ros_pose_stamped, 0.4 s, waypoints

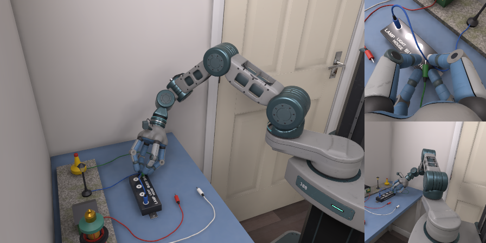R 519 -409 54, 60 40 -70, -1 -86 -50, 25, tips 0 -22 157, 22 0 157, 0 21 157, -21 0 157. Camera 881 338 699, -50 -72 -48, -82 57 1
pose: {position: {x: 0.5192, y: -0.4095, z: 0.0540}, orientation: {x: -0.917, y: 0.088, z: -0.302, w: 0.246}}
gripper: {position: 0.0247}
thumb: {thumb_x: 0.0000, thumb_y: -0.0224, thumb_z: 0.1574}
index: {index_x: 0.0218, index_y: 0.0000, index_z: 0.1572}
middle: {middle_x: 0.0000, middle_y: 0.0213, middle_z: 0.1570}
ring: {ring_x: -0.0211, ring_y: 0.0000, ring_z: 0.1570}

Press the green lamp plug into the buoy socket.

pose: {position: {x: 0.5181, y: -0.4104, z: 0.0530}, orientation: {x: -0.913, y: 0.088, z: -0.308, w: 0.252}}
gripper: {position: 0.0308}
thumb: {thumb_x: 0.0000, thumb_y: -0.0236, thumb_z: 0.1577}
index: {index_x: 0.0237, index_y: 0.0000, index_z: 0.1579}
middle: {middle_x: 0.0000, middle_y: 0.0259, middle_z: 0.1581}
ring: {ring_x: -0.0251, ring_y: 0.0000, ring_z: 0.1580}
